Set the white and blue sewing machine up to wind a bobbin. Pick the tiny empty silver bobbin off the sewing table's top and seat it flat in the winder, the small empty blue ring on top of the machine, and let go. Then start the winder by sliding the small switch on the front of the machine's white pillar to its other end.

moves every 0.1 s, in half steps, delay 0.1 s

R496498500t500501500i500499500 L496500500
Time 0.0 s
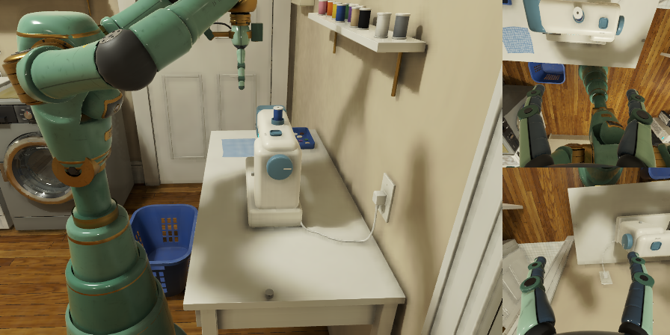C527 R498540423500600500497500600083t500451596i500549597e456524385 L494518501500600500503500400083t500550596i500451597e449504535

R498512498500500498500t500509500i500488500
R500536494500500494500t500512500e494514486
R504566488500500490500t500511499i500490499e488526476
R508590482500500488500t500508499i500490499
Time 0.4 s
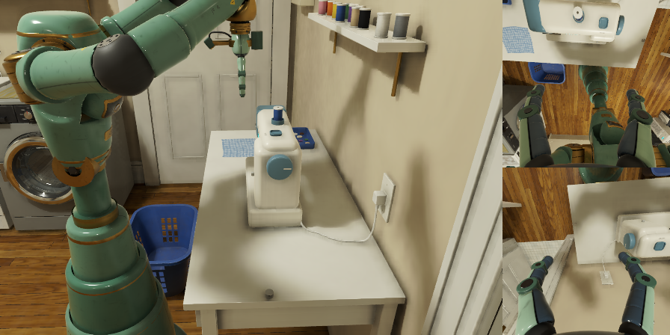C527 R499551421505600500497500600062t500463596i500536597e454527381 L494519501500600500503500400083t500550596i500451597e449504535

R508606480500500486500t500506500i500489500
R508608480500500484500t500506500i500488500
R508608480500500484500t500505500i500490500 L496498502
R510608480502500486500t500506500i500495500
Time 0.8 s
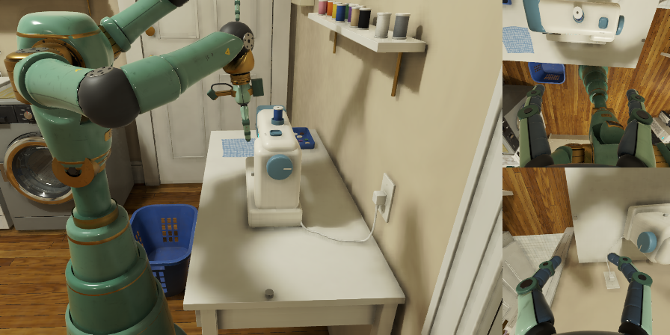C527 R501571418515599500497500600045t500469596i500525597e449539375 L494518501500600500503500400083t500550596i500451597e449504535

R510608480502500486500t500507500i500496500
R508608480500500484500t500508500e482540488
R508608480500500484500t500509499i500482495e488534494
R510608478500500486500t500503500i500499500e488542498
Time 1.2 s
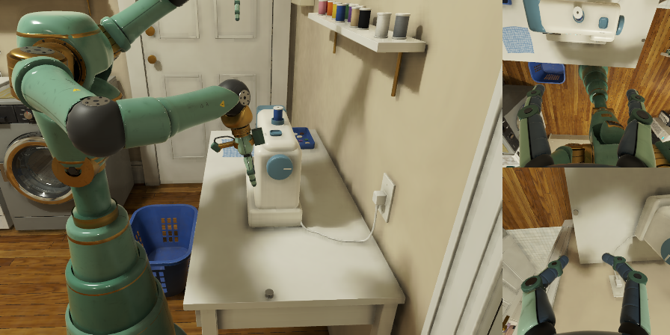C527 R504598412526596501497500600024t500480596i500514595e445547372 L494518501500600500503500400083t500550596i500451597e449504535

R510608480500500486500e492546504
R508608482500500484500e494544508
R508608482500500484500e498544512
R510608480500500484500
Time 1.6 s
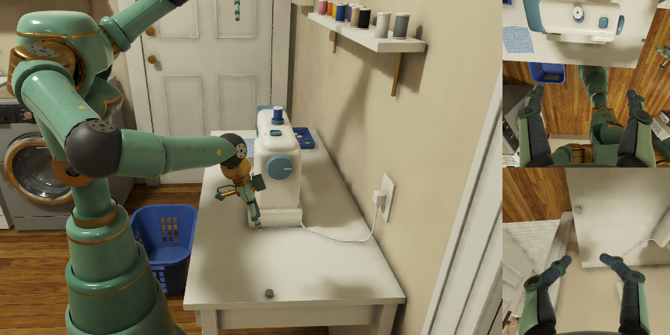C527 R507622408537593501497500600030t500479596i500520597e443557373 L494518501500600500503500400083t500550596i500451597e449504535

R510608484500500484500
R510608488500500486500
R510602492500500486500
R510590496500500486500
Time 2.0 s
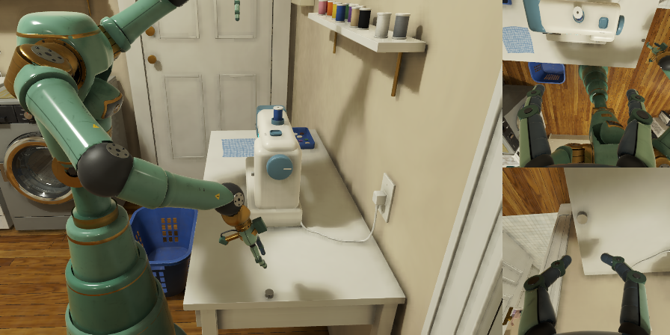C527 R510644405546589501496500600031t500479596i500521597e444569379 L494518501500600500503500400083t500550596i500451597e449504535

R506568500500500490500
R502544500500500494500
R500522500
hold
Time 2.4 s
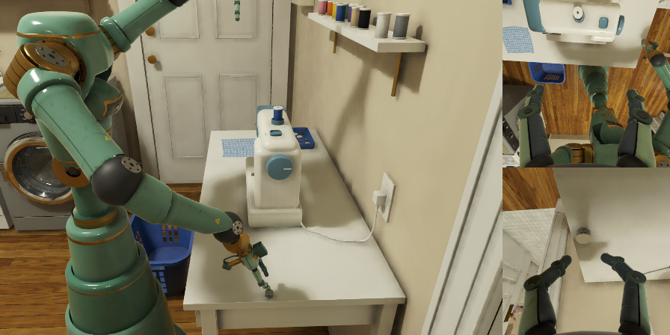C527 R511653405550587502496500600031t500479596i500521597e444575385 L494518501500600500503500400083t500550596i500451597e449504535

hold
hold
hold
hold
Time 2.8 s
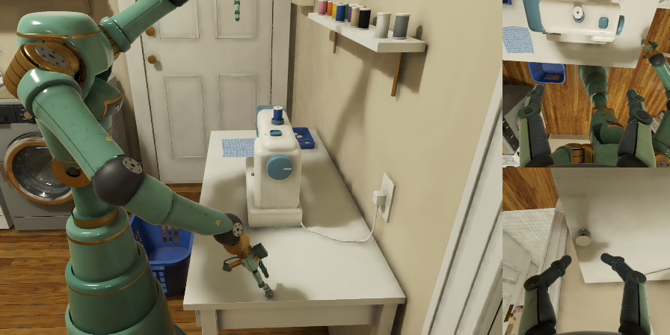C527 R511653405550587502496500600031t500479596i500521597e444576385 L494518501500600500503500400083t500550596i500451597e449504535

R496496502
hold
R496496502
hold
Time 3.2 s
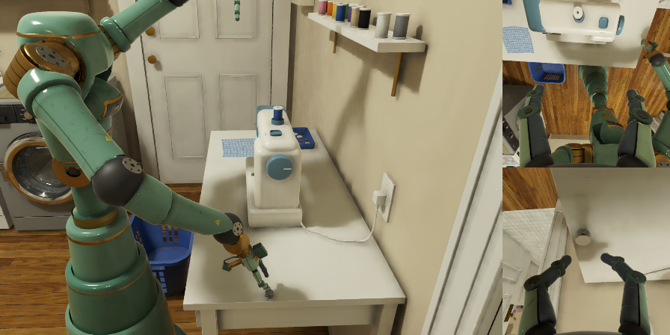C527 R511653406550587502496500600031t500479596i500521597e444575385 L494518501500600500503500400083t500550596i500451597e449504535

hold
R500510498
R504520496
R504526496
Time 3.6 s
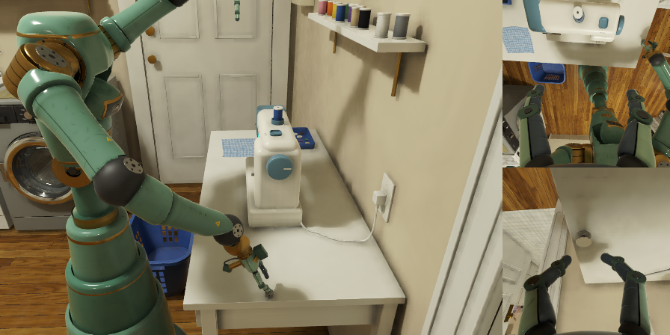C527 R512656405550587502496500600031t500479596i500521597e445577387 L494518501500600500503500400083t500550596i500451597e449504535

R500526498
R498520500
R498510502
R496504502
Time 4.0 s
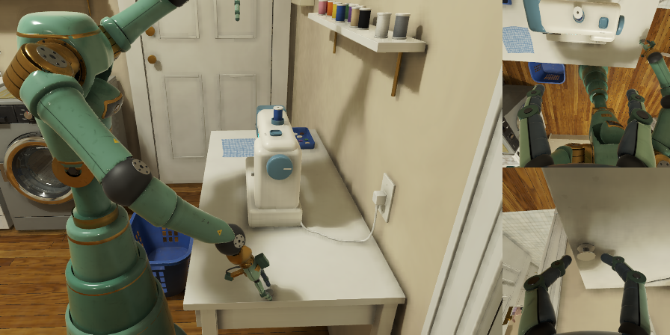C527 R512660405550587502496500600031t500479596i500521597e446579392 L494518501500600500503500400083t500550596i500451597e449504535

hold
hold
R498496500
hold
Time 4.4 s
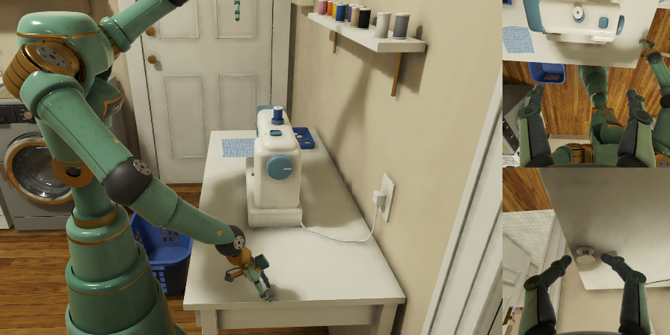C527 R512660405550587502496500600031t500479596i500521597e446579392 L494518501500600500503500400083t500550596i500451597e449504535

hold
Rt500505500i500495500
hold
Rt500505500i500495500
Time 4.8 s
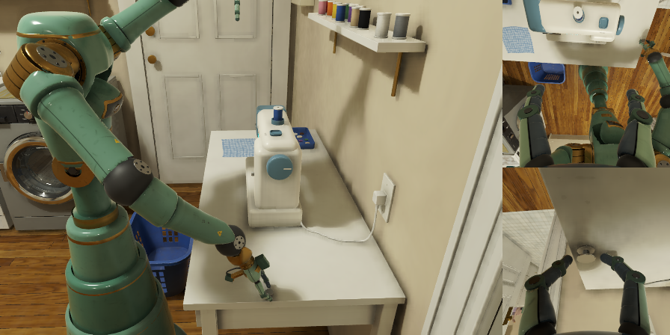C527 R512660405550587502496500600023t500483596i500517597e446579392 L494518501500600500503500400083t500550596i500451597e449504535

Rt500505500i500495500
Rt500505500i500495500
Rt500505500i500495500
Rt500502499i500496498
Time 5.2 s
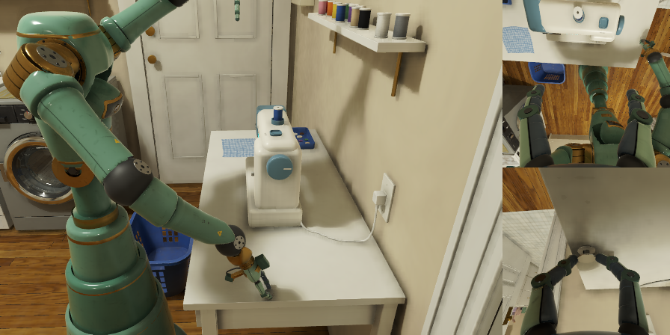C527 R512660405550587502496500600017t500487597i500514597e446579392 L494518501500600500503500400083t500550596i500451597e449504535

Rt500505498i500490496
hold
Rt500507498i500491497
hold
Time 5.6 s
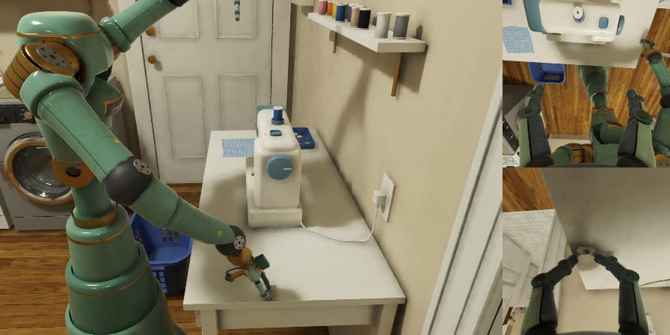C527 R512660405550587502496500600016t500487596i500513596e446579392 L494518501500600500503500400083t500550596i500451597e449504535

hold
R496484502
R496466502
R496442508
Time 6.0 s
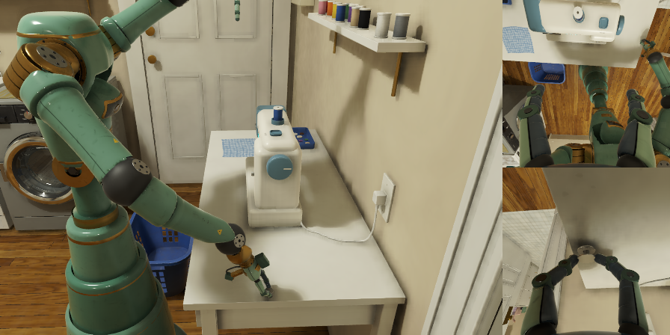C527 R512657405550587501496500600016t500487597i500513596e445578389 L494518501500600500503500400083t500550596i500451597e449504535

R498422516
R500408530
R502402542e508456474
R504404552e514460486
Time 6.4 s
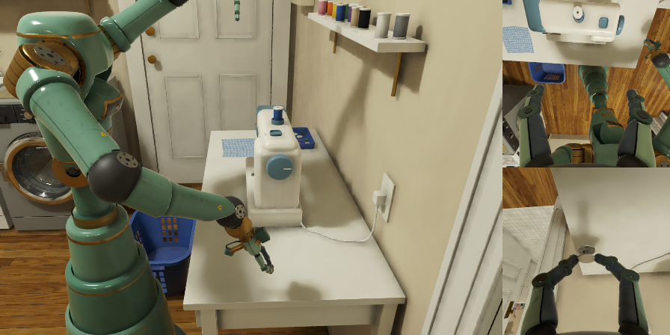C527 R513639410550587502496500600016t500487597i500513596e445569381 L494518501500600500503500400083t500550596i500451597e449504535

R504408558e518466498
R504408560e520470504
R504406560e524472510
R504406560e528470514
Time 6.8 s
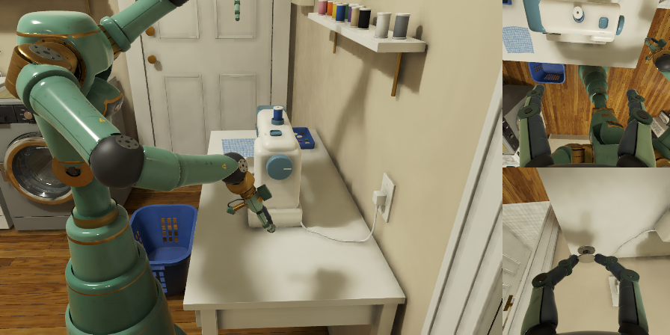C527 R514617424550587501497500600016t500487597i500513596e449562380 L494518501500600500503500400083t500550596i500451597e449504535

R504408560
R504408560
R504408560
R504412564
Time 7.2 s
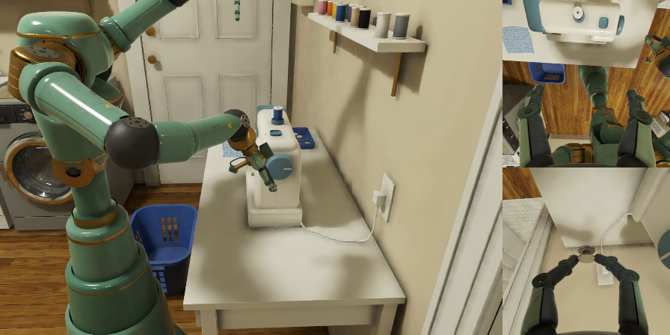C527 R515597437550587502496500600016t500487597i500513596e455556385 L494518501500600500503500400083t500550596i500451597e449504535

R504418570
R506430580
R508442590
R508462598
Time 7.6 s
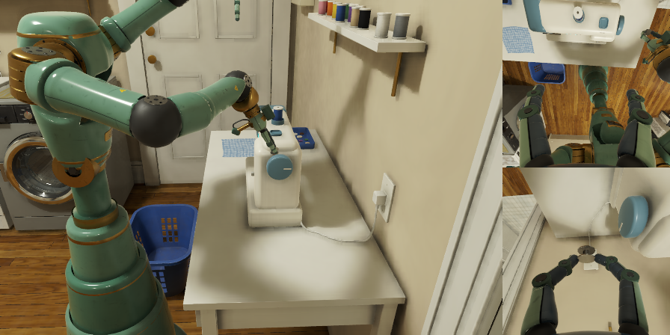C527 R517584455549587502496500600016t500487597i500513596e463550398 L494518501500600500503500400083t500550596i500451597e449504535

R508480604e530486594
R508494606e524490604
R506500606500500498500e514494604
R506504596
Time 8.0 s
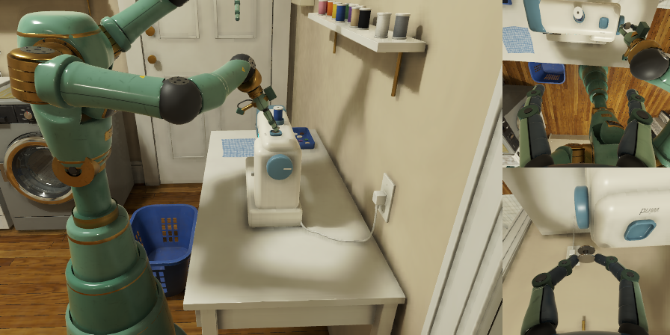C527 R519583475550587501497500600016t500487597i500513596e468548419 L494518502500600500503500400083t500550596i500451597e449504535

R504504582
R502504556
R500502532
R498500512
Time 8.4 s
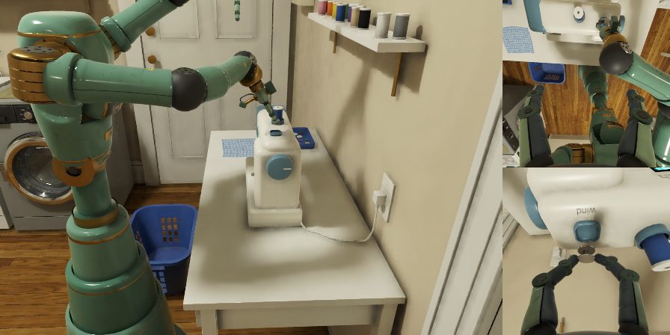C527 R520584489550587501497500600016t500487597i500513596e467548433 L494518502500600500503500400083t500550596i500451597e449504535

R498498502
hold
hold
hold
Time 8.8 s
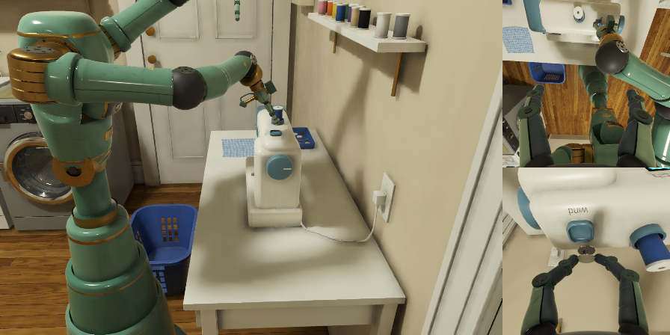C527 R520584489550587501497500600016t500487597i500513596e467548434 L494518502500600500503500400083t500550596i500451597e449504535

hold
R498498494
R498500492t500507497i500492498
hold
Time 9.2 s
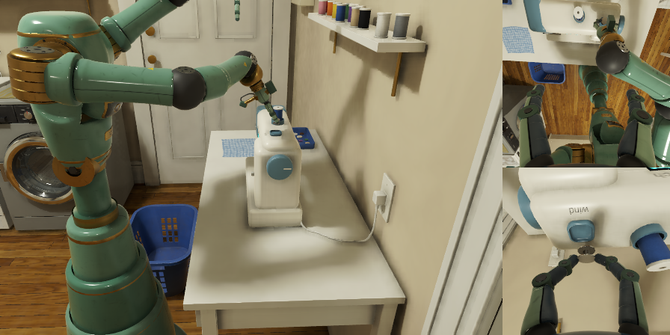C527 R520584489550587501497500600016t500487596i500514597e467548433 L494518502500600500503500400083t500550596i500451597e449504535

hold
R496498498
hold
R496504496
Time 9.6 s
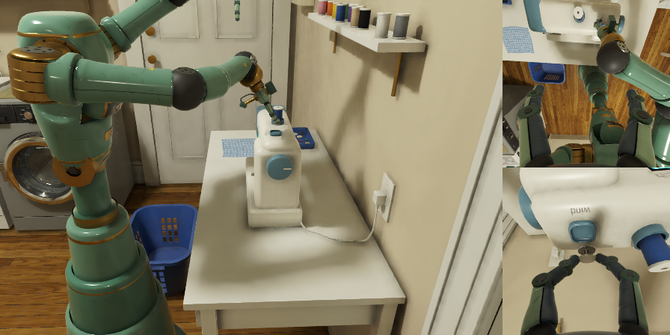C527 R520584489550587501497500600016t500488596i500514597e467548433 L494518502500600500503500400083t500550596i500451597e449504535

R494516492
R494522490
R496522492
R498518496
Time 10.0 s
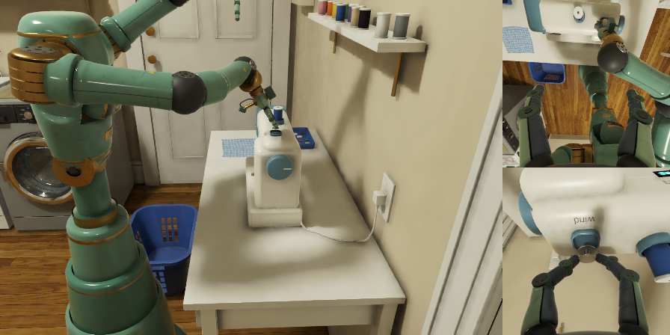C527 R520588488550587501497500600016t500488596i500514597e467550432 L494518502500600500503500400083t500550596i500451597e449504535

R498514498
R496508498
hold
hold
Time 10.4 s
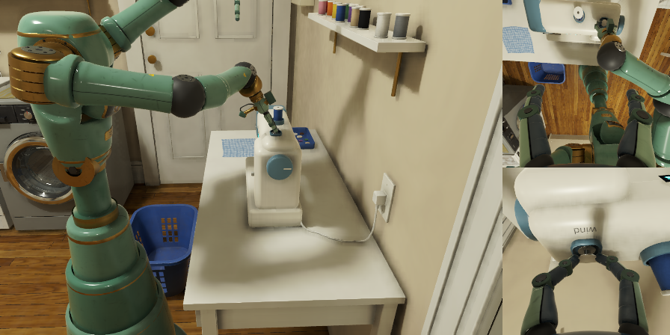C527 R520591488550587501497500600016t500488596i500514597e467551432 L494518502500600500503500400083t500550596i500451597e449504535

hold
Rt500503499i500495499
Rt500500501i500499500
Rt500498500i500502500
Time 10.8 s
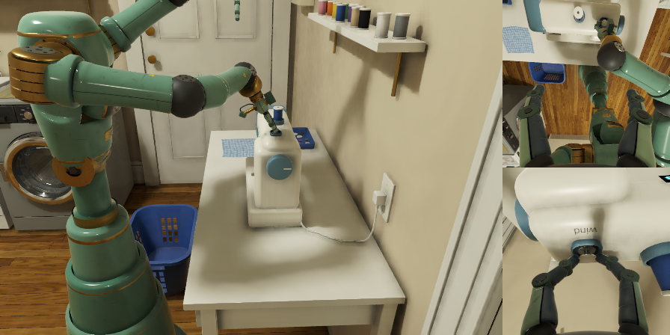C527 R520591488550587501497500600017t500487596i500515597e467551432 L494518502500600500503500400083t500550596i500451597e449504535

Rt500496500i500504500
Rt500495499i500506499
Rt500495500
Ri500502500
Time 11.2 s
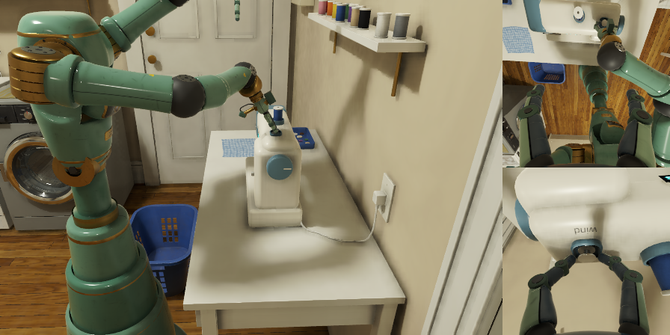C527 R520591488550587501497500600028t500481596i500520597e467551432 L494518502500600500503500400083t500550596i500451597e449504535

hold
hold
hold
R498486498
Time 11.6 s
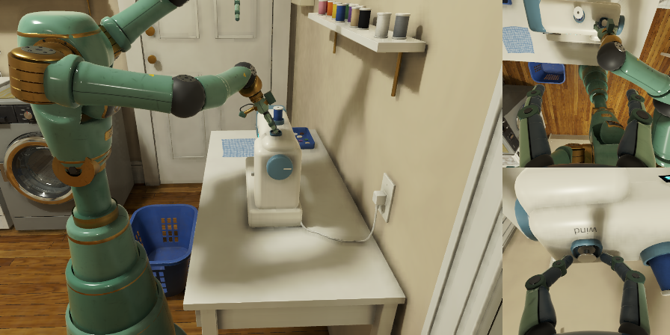C527 R520591488550587501497500600029t500480596i500520597e467551432 L494518502500600500503500400083t500550596i500451597e449504535

R494474498
R476466496
R454466494
R424478494500500498500
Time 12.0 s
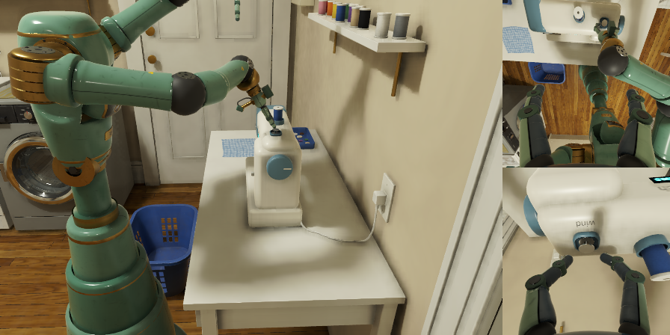C527 R513584487550586501497500600029t500480596i500520597e467549429 L494518502500600500503500400083t500550596i500451597e449504535

R404498492500500496500e502504466
R406530492500502496500e498518474
R422558492502502496500e492538482
R454584496502500496500
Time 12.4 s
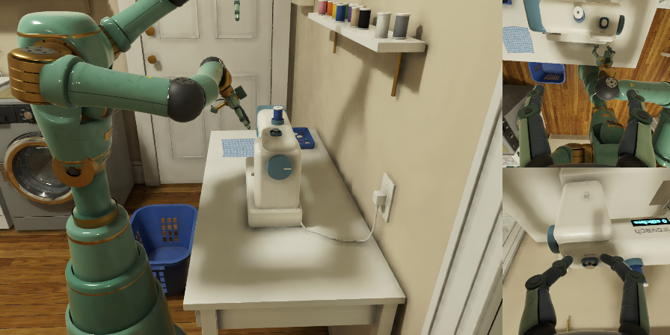C527 R496592486553585502497500600029t500480596i500520597e467553423 L494518502500600500503500400083t500550596i500451597e449504535

R482600498500500496500
R498606498500500496500
R504604498500500496500
R504592498
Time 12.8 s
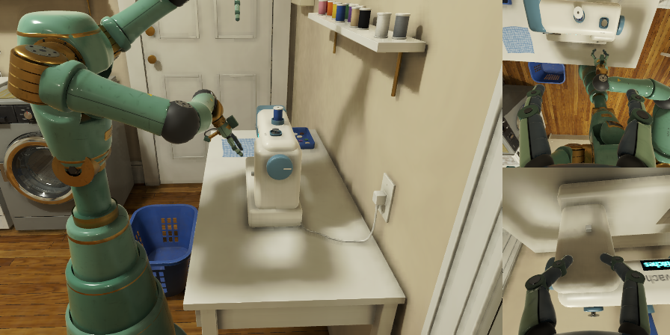C527 R496615486555583501497500600029t500480596i500520597e463565424 L494518502500600500503500400083t500550596i500451597e449504535

R504574498500500498500
R502552500
R500532498
R498514498
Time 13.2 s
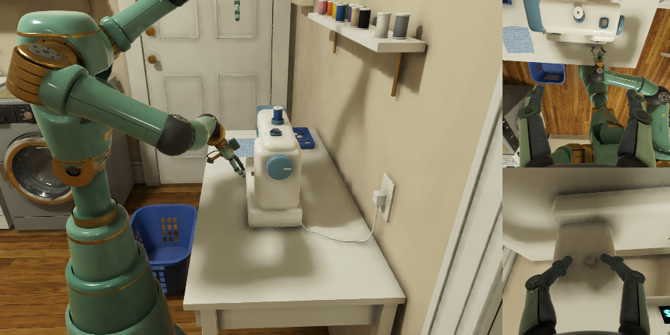C527 R496625486556583501497500600029t500480596i500520597e460571426 L494518502500600500503500400083t500550596i500451597e449504535

hold
hold
R498498498
R500498498
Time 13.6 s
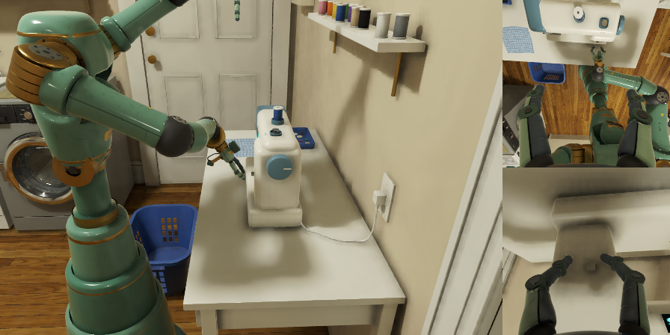C527 R496625486556583501497500600029t500480596i500520597e460571426 L494518502500600500503500400083t500550596i500451597e449504535

R508498498
R518496498
R522496498
R520498498
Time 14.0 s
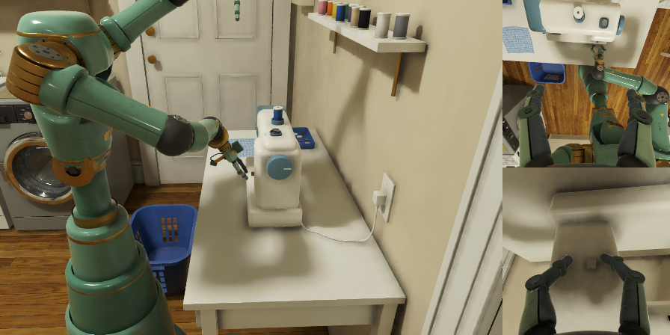C527 R500625486556583501497500600029t500480596i500520597e460571427 L494518502500600500503500400083t500550596i500451597e449504535

R512498494
R506498490
R500498486
R498498486
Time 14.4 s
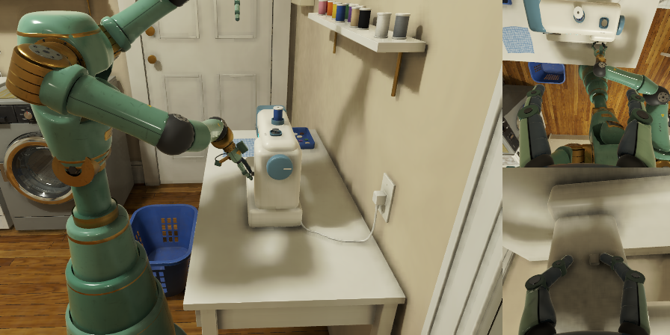C527 R502625485556583502497500600029t500480596i500521597e460570426 L494518502500600500503500400083t500550596i500451597e449504535

R498498484
R498498484i500497499e504494488
R498498486i500496499e506492494
R498498490i500496499e502496496
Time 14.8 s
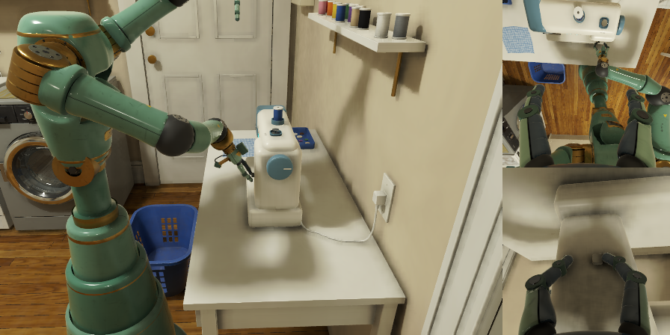C527 R502625482556583501497500600030t500480596i500521597e461570424 L494518502500600500503500400083t500550596i500451597e449504535

R498498494i500496499
hold
hold
R486498500t500488500i500510500
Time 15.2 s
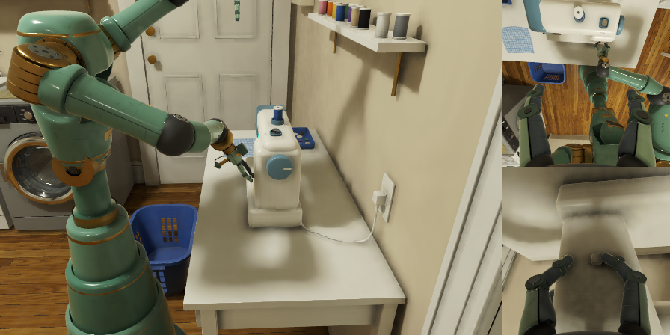C527 R502625481556583501497500600030t500480596i500521597e461569423 L494518502500600500503500400083t500550596i500451597e449504535

R468494502i500512500
R444480502t500490500
R426466500i500505500
R430464498
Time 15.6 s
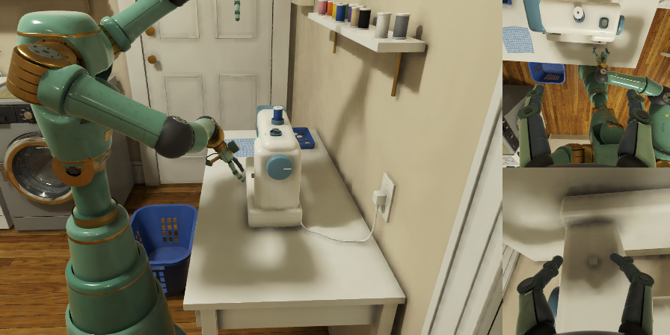C527 R490620482556583501497500600053t500468597i500532597e461570421 L494518502500600500503500400083t500550596i500451597e449504535

R446470498
R470482498
R488494498
hold
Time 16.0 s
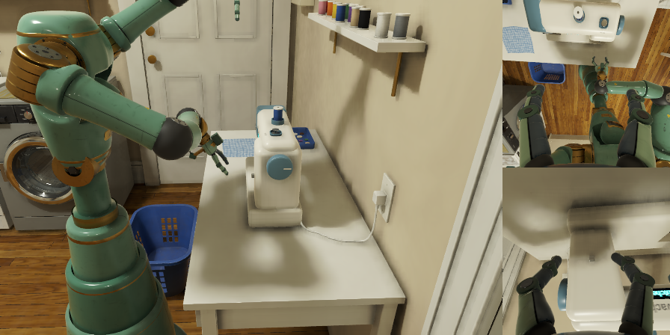C527 R485618482556583501497500600053t500468597i500532597e461570419 L494518502500600500503500400083t500550596i500451597e449504535

hold
hold
hold
R498498500
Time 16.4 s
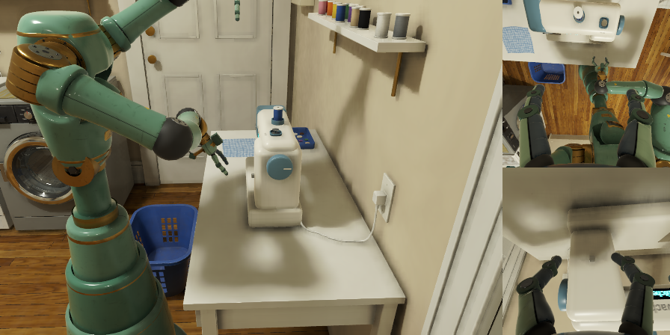C527 R485618482556583501497500600053t500468597i500532597e461570419 L494518502500600500503500400083t500550596i500451597e449504535

R498500502
hold
hold
R498498498
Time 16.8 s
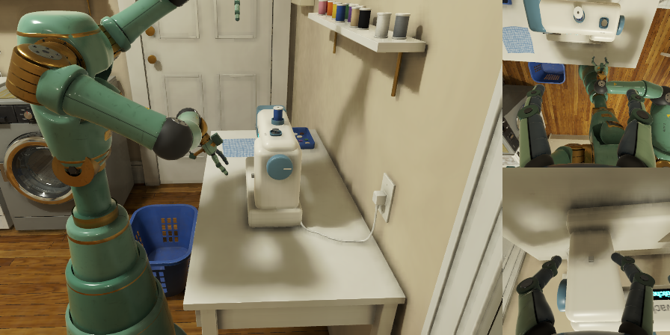C527 R485618482556583501497500600053t500468597i500532597e461570420 L494518502500600500503500400083t500550596i500451597e449504535

hold
hold
hold
hold
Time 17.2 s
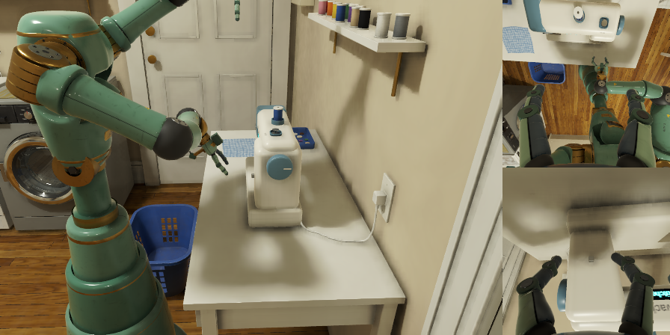C527 R485618482556583501497500600053t500468597i500532597e461570420 L494518502500600500503500400083t500550596i500451597e449504535

hold
hold
hold
hold
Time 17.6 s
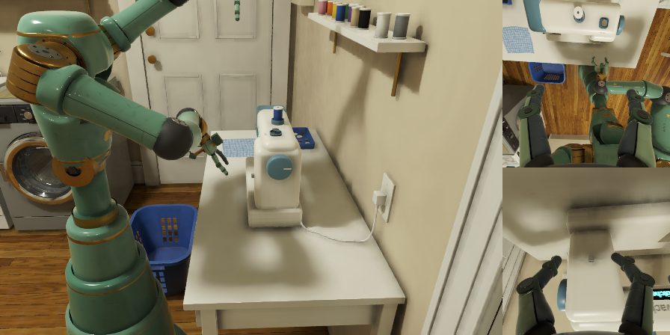C527 R485618482556583501497500600053t500468597i500532597e461570420 L494518502500600500503500400083t500550596i500451597e449504535

hold
hold
hold
hold
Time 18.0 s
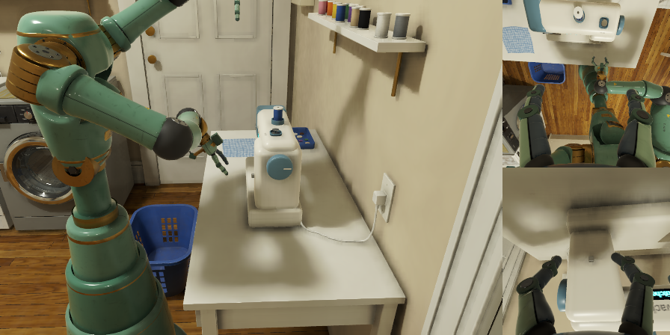C527 R485618482556583501497500600053t500468597i500532597e461570420 L494518502500600500503500400083t500550596i500451597e449504535

hold
